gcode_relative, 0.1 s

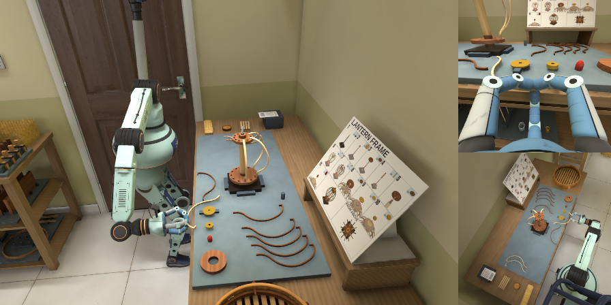R 182 -580 27, 100 9 0, 8 -86 -50, 4, tips 0 -9 131, 7 2 131, -12 7 133. Base. Camera 314 -1455 851, 4 85 -52, 100 -7 -5

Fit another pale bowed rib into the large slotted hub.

G91 G1 X1.0 Y-0.2 Z5.0 A0.0 B0.0 C0.0 S0.0
